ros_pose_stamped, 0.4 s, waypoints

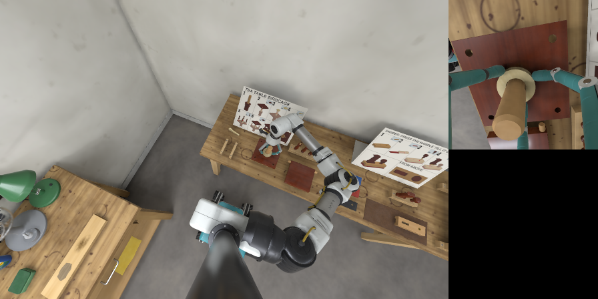R 510 -84 916, -5 -2 -100, 75 -66 -2, 52, tips 0 -37 199, 18 11 199, -34 19 199. Base. Camera 30 14 1982, 33 14 -93, 38 -93 0
pose: {position: {x: 0.5096, y: -0.0838, z: 0.9158}, orientation: {x: 0.912, y: 0.410, z: -0.026, w: 0.001}}
gripper: {position: 0.0517}
thumb: {thumb_x: 0.0000, thumb_y: -0.0371, thumb_z: 0.1990}
index: {index_x: 0.0179, index_y: 0.0109, index_z: 0.1991}
middle: {middle_x: -0.0338, middle_y: 0.0189, middle_z: 0.1991}
base: {forward: 0.0000, left: 0.0000, turn_left: 0.000}

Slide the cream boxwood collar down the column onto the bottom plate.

pose: {position: {x: 0.5094, y: -0.0840, z: 0.9168}, orientation: {x: 0.912, y: 0.410, z: -0.026, w: 0.001}}
gripper: {position: 0.0582}
thumb: {thumb_x: 0.0000, thumb_y: -0.0412, thumb_z: 0.1991}
index: {index_x: 0.0219, index_y: 0.0122, index_z: 0.1992}
middle: {middle_x: -0.0361, middle_y: 0.0207, middle_z: 0.1992}
base: {forward: 0.0000, left: 0.0001, turn_left: 0.000}
